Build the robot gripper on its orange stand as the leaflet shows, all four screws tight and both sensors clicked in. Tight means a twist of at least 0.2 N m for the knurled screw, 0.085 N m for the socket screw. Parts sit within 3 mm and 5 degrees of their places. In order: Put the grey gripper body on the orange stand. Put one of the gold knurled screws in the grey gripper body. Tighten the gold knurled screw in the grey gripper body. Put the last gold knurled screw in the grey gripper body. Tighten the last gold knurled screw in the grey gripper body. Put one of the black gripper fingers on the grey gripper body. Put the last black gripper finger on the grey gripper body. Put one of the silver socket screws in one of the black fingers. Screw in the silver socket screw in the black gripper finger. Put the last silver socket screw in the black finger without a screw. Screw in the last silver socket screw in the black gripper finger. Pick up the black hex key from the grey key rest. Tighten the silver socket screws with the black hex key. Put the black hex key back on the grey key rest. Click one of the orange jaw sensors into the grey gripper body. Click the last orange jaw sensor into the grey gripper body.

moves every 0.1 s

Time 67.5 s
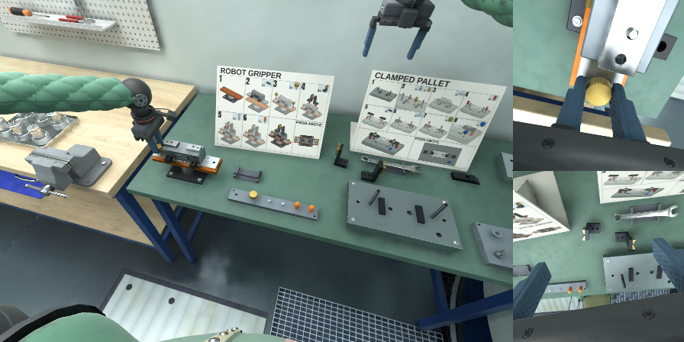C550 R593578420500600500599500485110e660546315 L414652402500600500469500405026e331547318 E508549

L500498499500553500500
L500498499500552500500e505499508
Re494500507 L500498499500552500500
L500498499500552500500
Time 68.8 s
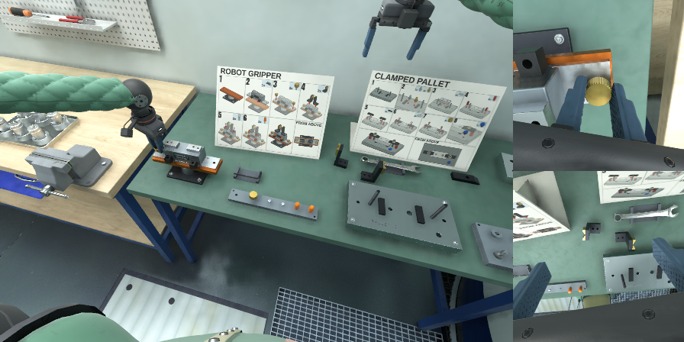C550 R593578420500600500599500485110e660547315 L414652402499600500417500556026e332546319 E508549

L501498499500500500507
hold
hold
L500498499500488500500
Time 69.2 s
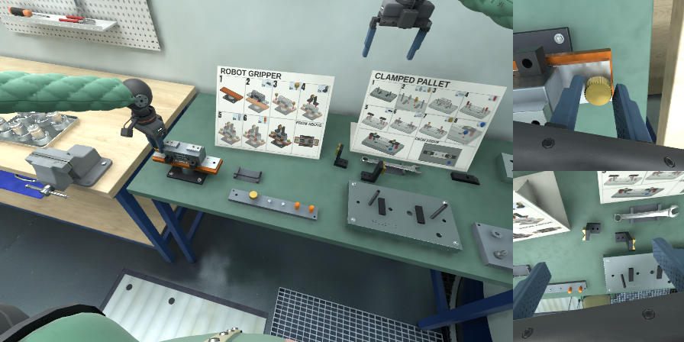C550 R593578420500600500599500485110e660547315 L414652402500600500416500555033e332546319 E508549

L500498499501467500500e506500508
L501498498501452500500
L501498498500449500500e506501508
L501499498500448500500
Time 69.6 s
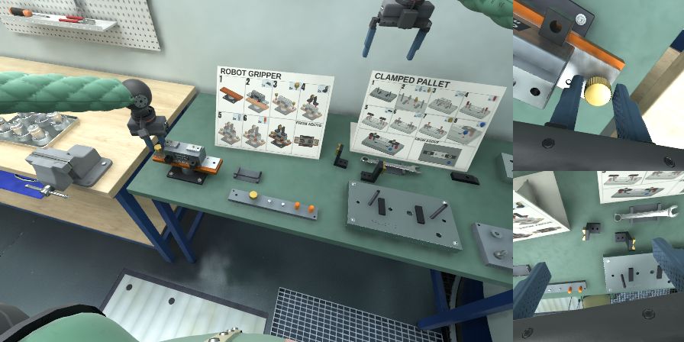C550 R593578420500600500599500485110e661547315 L414652402500600500401500488033e332546319 E508549

L501498499500448500500
L500498499500448500500e506500508
L500498499500447500500
L501497499500447500500
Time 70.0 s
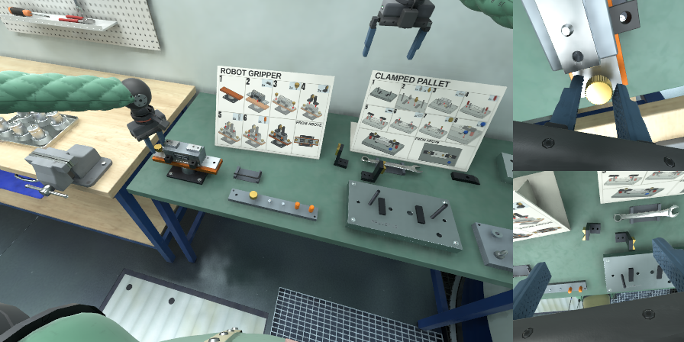C550 R593578420500600500599500485110e660547315 L414651402500600500438500421033e332546318 E508549

L501499498500448500500e505503507
Re495500505 L501498499500447500500
L501497499500448500500
L501498499500448500500
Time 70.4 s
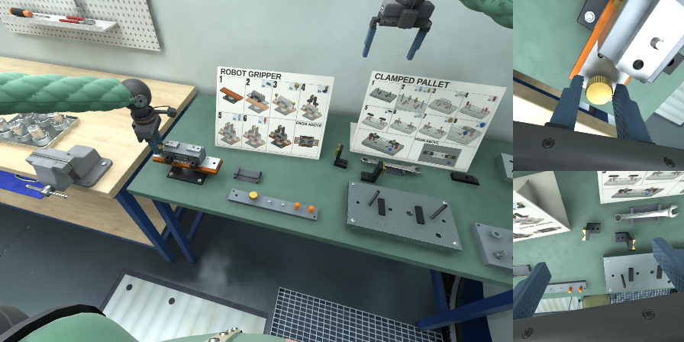C550 R593578420500600500599500485110e661547315 L414652402500600500512500401033e331547318 E508549

L501499498500448500500
L501498499500447500500e506502508
L500499499499447500500
L501498499500448500500e506501508
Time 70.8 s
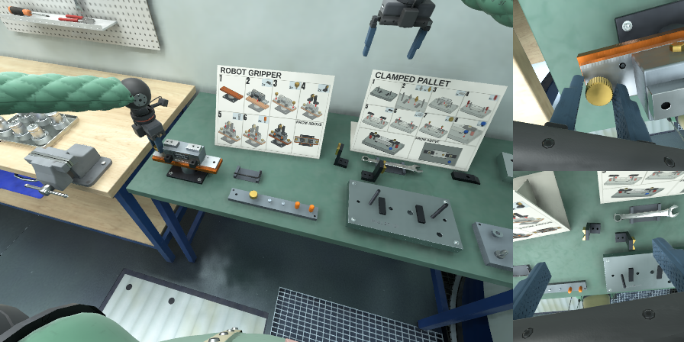C550 R593577420500600500599500485110e660546315 L414651402501600500580499440033e331547318 E508549

L501498498500448500500
L501498498500449500500
L501498499500448500500e507501510
L501498499500447500500
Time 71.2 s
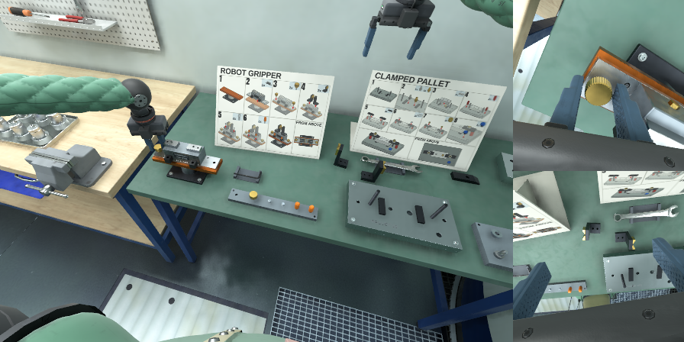C550 R593579420500600500599500485110e661547315 L414652402500600500599500513033e331549318 E508549

L501498499500448500500
Re494504506 L500500498500447500500e505504507
L500498499500447500500
L501497499500459500500
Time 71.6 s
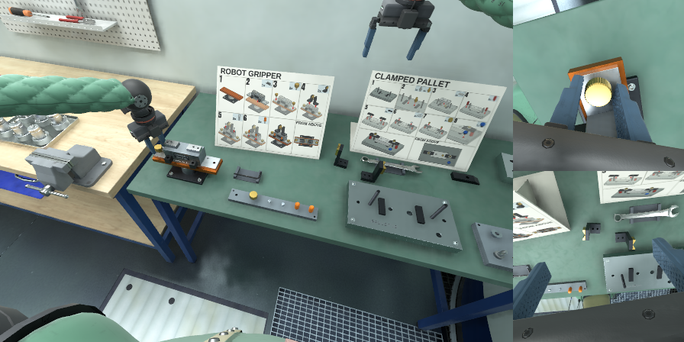C550 R593578420500600500599500485110e661546315 L414652402500600500562500579033e331549318 E508549

L501498498500480500500
hold
L501498499
L501498499500500500467
hold
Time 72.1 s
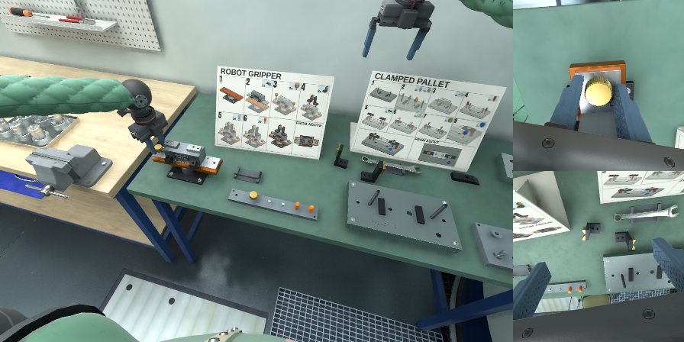C550 R593578420500600500599500485110e661546315 L414652402500600500554500584033e331549318 E508549

hold
hold
Re494502506 L501498499500512500500e506498509
L501498499500533500500
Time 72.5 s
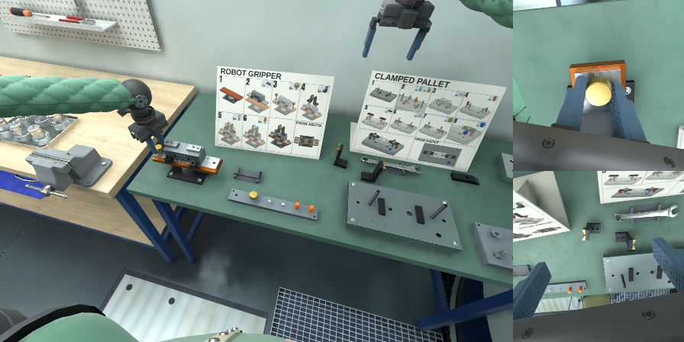C550 R593578420500600500599500485110e661546315 L414652402500600500559500580026e331549318 E508549

L501498499500548500500e506499508
L500498499500552500500
L500498499500551500500e505500508
Re495500505 L501498499501551500500
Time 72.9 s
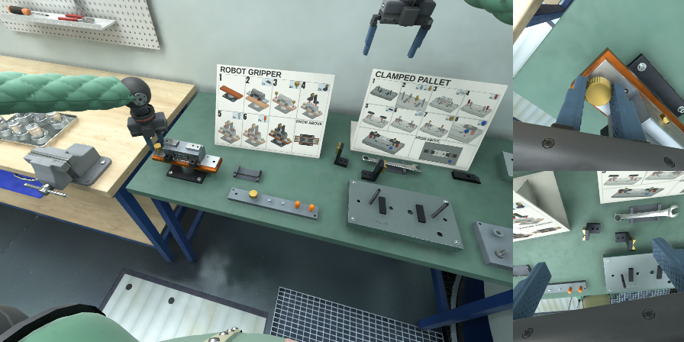C550 R593578420500600500599500485110e660546315 L414652402500600500598500518026e331548318 E508549

L501498499501551500500e506498508
L500498499500552500500
L501498499500552500500e507497510
Re494503507 L500498499500552500500
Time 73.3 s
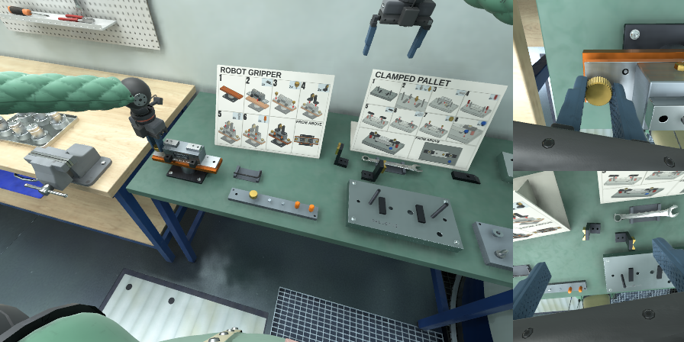C550 R593578420500600500599500485110e661545315 L414652402500600500583500444026e331548318 E508549

L500498499500553500500
L500498499500553500500
L500498499500553500500e506500508
L500498499500551500500
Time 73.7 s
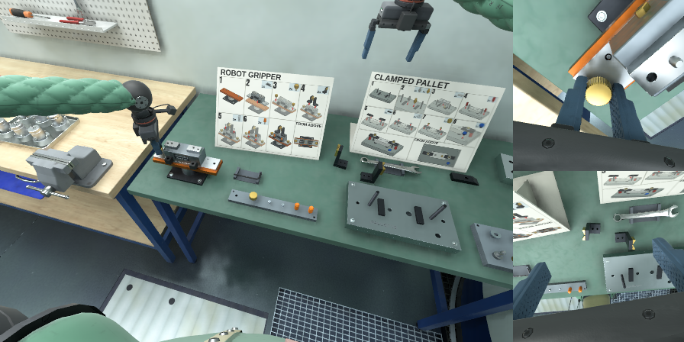C550 R593579420500600500599500485110e660548315 L414653402500600500518500402026e331548318 E508549

L500498499500553500500
L500498499500553500500e507500509
L500498499500551500500
L500498499500552500500e506499508
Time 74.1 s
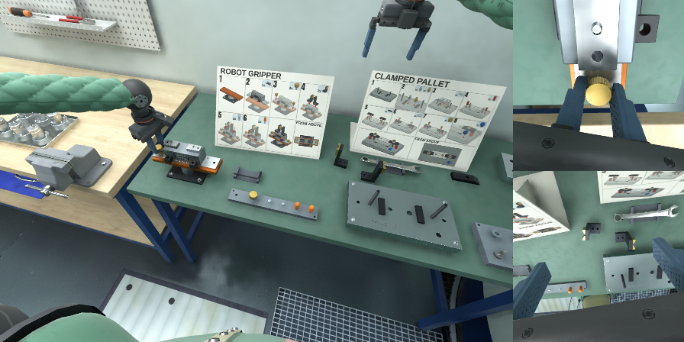C550 R593578420500600500599500485110e660547315 L414652402500600500443500418026e332547319 E508549

Re495499505 L500498499500553500500
L500498499500552500500
L500498499500552500500
L500498499500553500500e506501508
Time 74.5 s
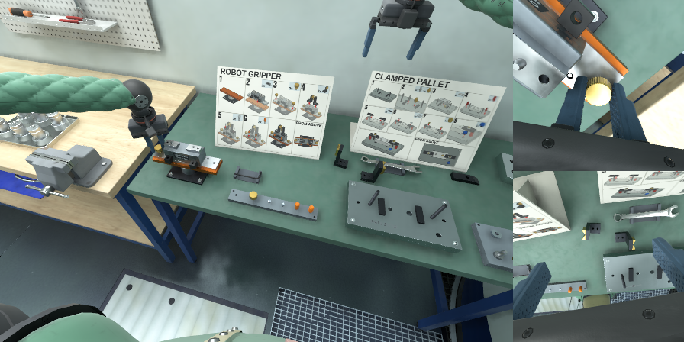C550 R593578420500600500599500485110e660547315 L414652402500600500401500483026e332546319 E508549

L500498499500552500500
L500498499500552500500e506500508
L500498499500540500500
L500498499500520500500
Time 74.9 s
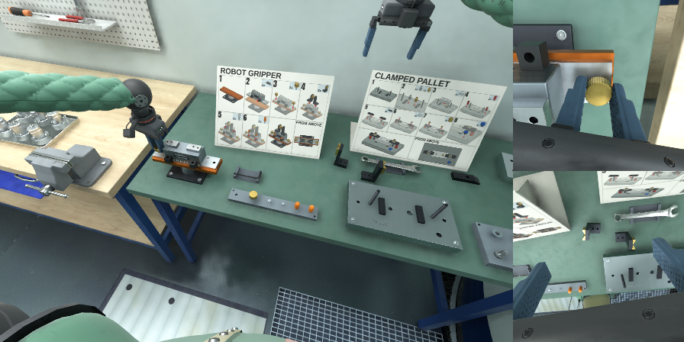C550 R593578420500600500599500485110e660546315 L414652402500600500415500552026e332546319 E508549

hold
hold
L500498499500500500515
L500498499500500500507
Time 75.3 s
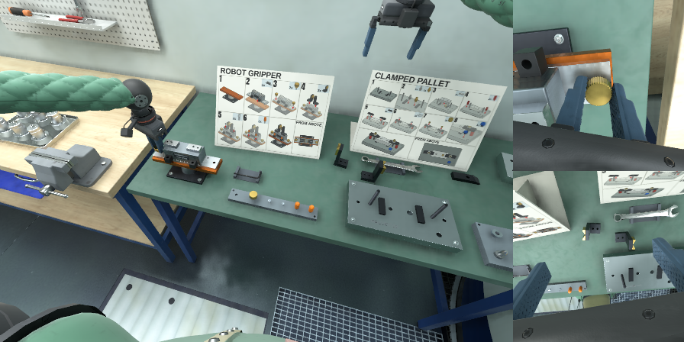C550 R593578420500600500599500485110e660546315 L414652402500600500418500557029e332546319 E508549

hold
L501498499
hold
hold
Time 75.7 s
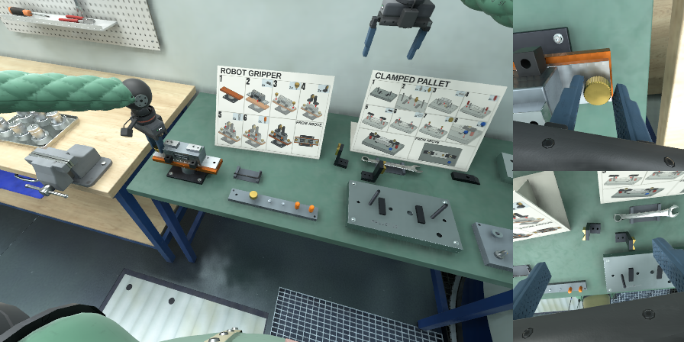C550 R593578420500600500599500485110e661546315 L414652402500600500417500556033e332546319 E508549

L501498498500496500500
L501498498500478500500e505500507
L501498499500459500500
L501498499500450500500e505501507
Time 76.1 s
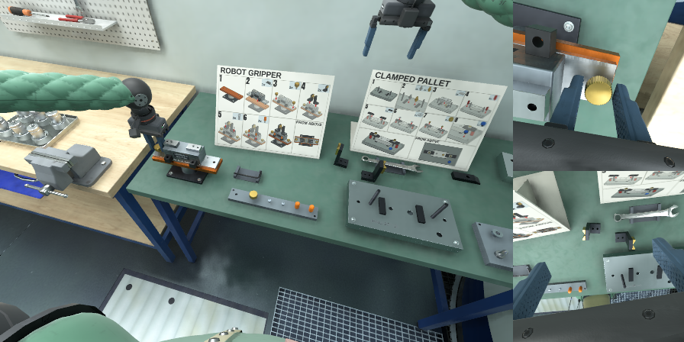C550 R593577420500600500599500485110e660546315 L414651402500600499402500518033e332545319 E508549

L500498499500448500500
L501498499500447501500e506501509
L501498498500447501500
L501499498500448500500e506501508
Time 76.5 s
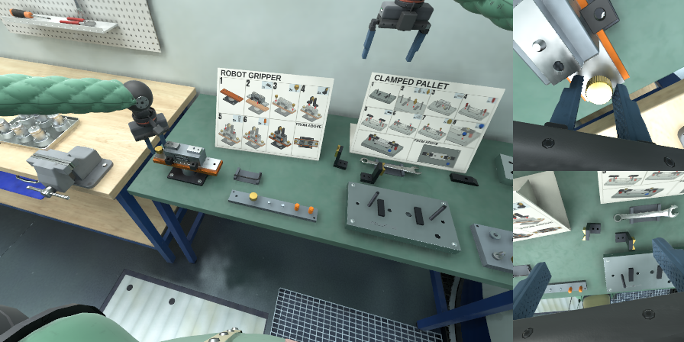C550 R593580420500600500599500485110e661547315 L414653402500600499418500442033e332547319 E508549

L500500498500448500500
L501497500501448500500
L501497499500449500500e505500507
L501498498500448500500
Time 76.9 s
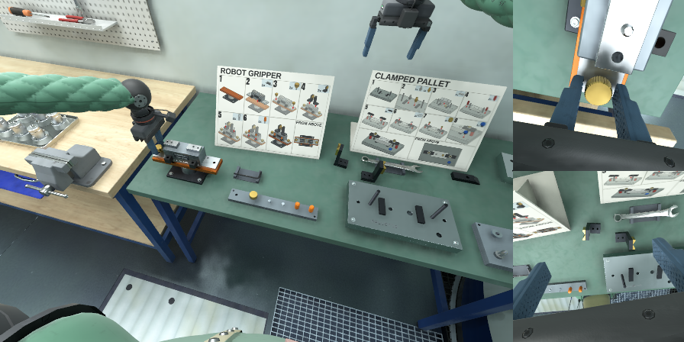C550 R593578420500600500599500485110e661546315 L414652402501600500483500401033e332547318 E508549

L501498499500448501500
L500498499500448501500e506503508
L501498499500447500500e506500509
L501498499500447500500
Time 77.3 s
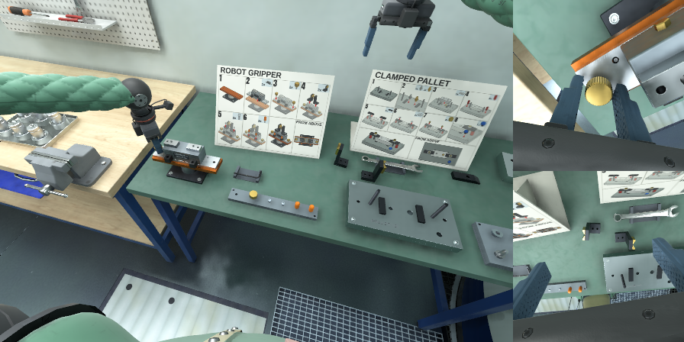C550 R593578420500600500599500485110e660547315 L414652402500600500558500419033e331548318 E508549

Re494499507 L501498499500447500500e506500508
L500500498500448500500
L501497499500448500500e506502508
L501498498500448500500
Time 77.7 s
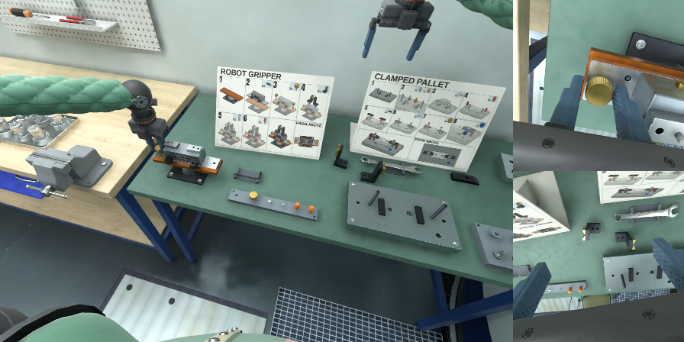C550 R593579420500600500599500485110e661547315 L414652402500600500599500484033e331548318 E508549

L501498499500448500500e505502507
L500498499500448500500
L501498499500448500500e504502506
L501498498500448500500
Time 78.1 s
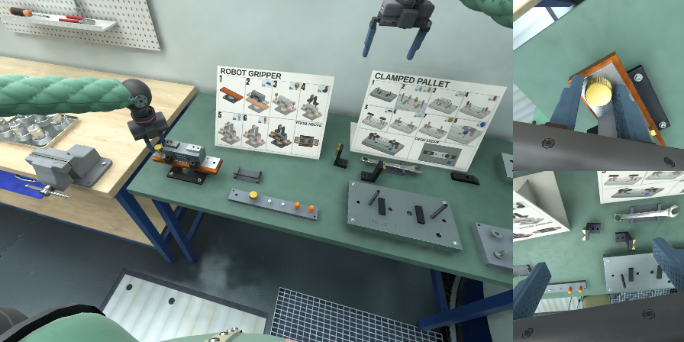C550 R593578420500600500599500485110e661546315 L414652402500600500580500559033e331548318 E508549

L501498499500452500500e505501507
L501498499500470500500
L501498499
hold
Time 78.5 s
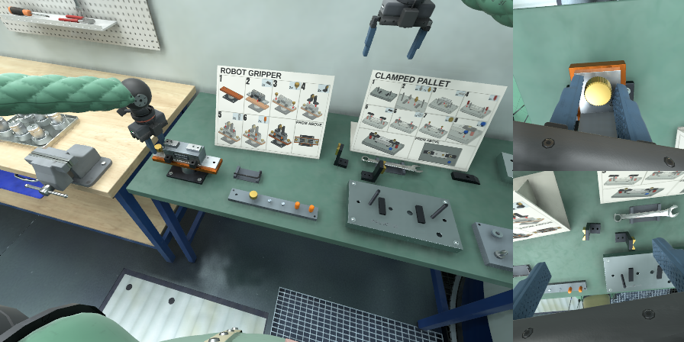C550 R593578420500600500599500485110e660546315 L414652402500600500554500584033e331548318 E508549

L500498499501500500467
hold
L501498498
hold
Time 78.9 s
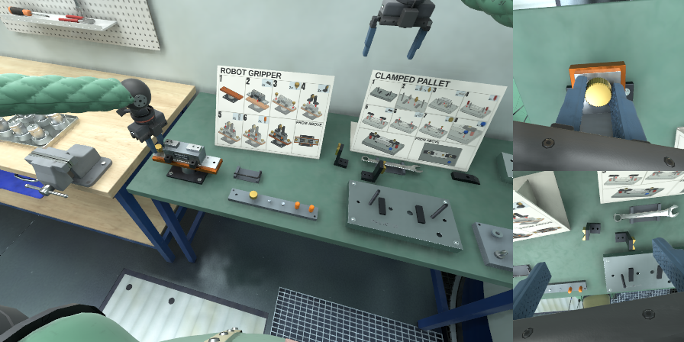C550 R593578420500600500599500485110e661546315 L414652402500600500554499584026e331548318 E508549

L501498498500504500500
L501498498500521500500
L501498498500539501500e508500511
L501498498500549501500
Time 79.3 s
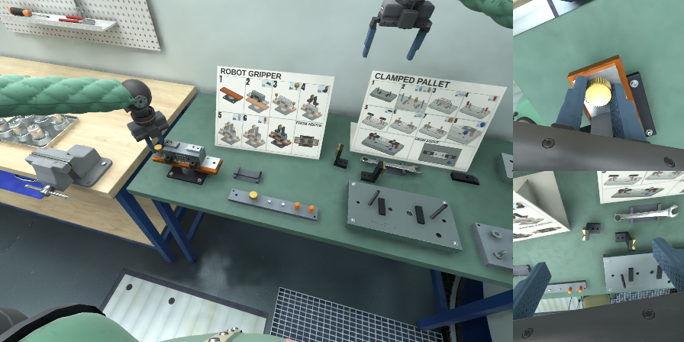C550 R593579420500600500599500485110e661547314 L414653402500600501582500558026e331549317 E508549

L501498498500550500500
Re493503507 L501498498500550500500e506500509
L501498498500550500500
L501498498500550500500
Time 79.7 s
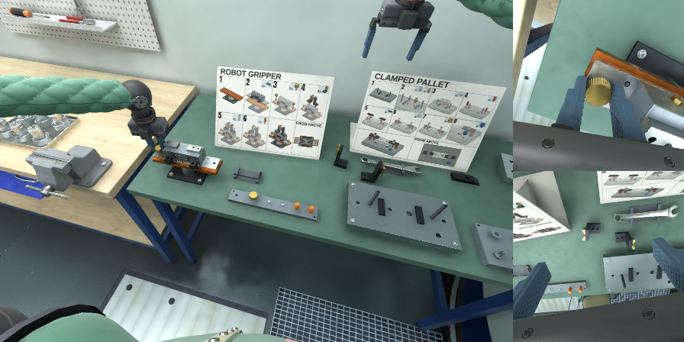C550 R593579420500600500599500485110e661546314 L414653402500600500599500486026e331549318 E508549

L500498498500549500500e507499509
L500498498500550500500
L500498498500550500500
L500498498500550500500e506500508
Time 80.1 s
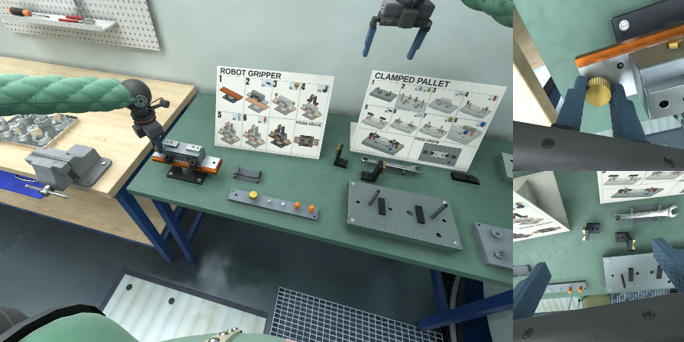C550 R593578420500600500599500485110e660546314 L414652402501600500562500422026e331548318 E508549

L500498498500549500500
L500498498500549501500e507499510
L499498499500548501500
L499498499500549500500
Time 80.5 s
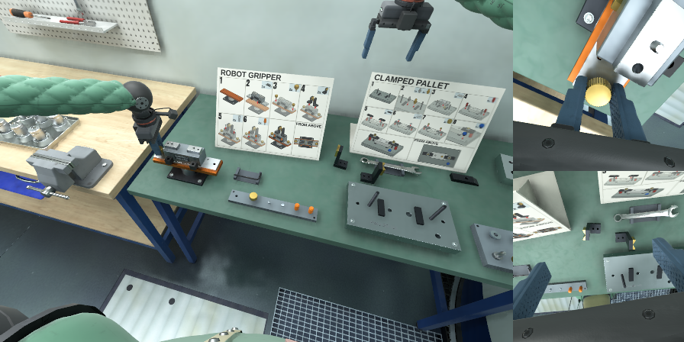C550 R593579420500600500599500485110e661546314 L414653402500600500494500400026e332548319 E508549

L499498499500550500500e507500509
L499498499500550501500
L499498499500549501500
L499498500500549500500e506499508
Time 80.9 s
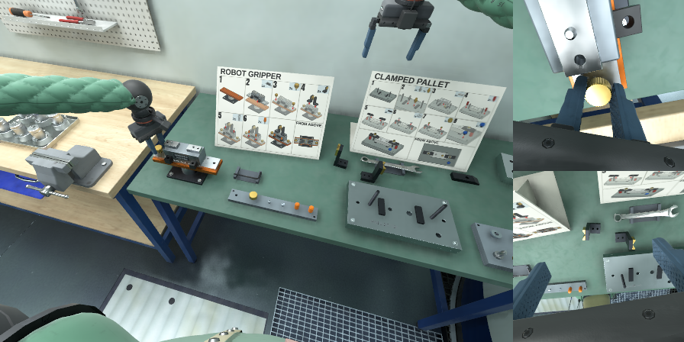C550 R593578420500600500599500485110e660546315 L414652402500600499427500432026e332547319 E508549

L499498500500546500500
L500498500501528500500
L500498500
L500498500501501500500
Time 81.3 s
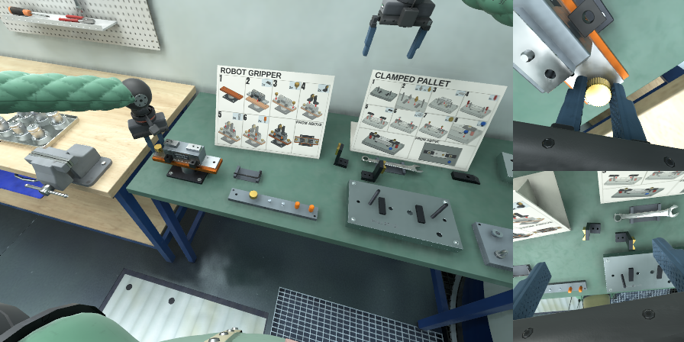C550 R593577420500600500599500485110e660546315 L414652402500600499408500461026e332546319 E508549

hold
L500498500501501500500
L500498500501505500500
L500498500501508500500
L500498500501510500500
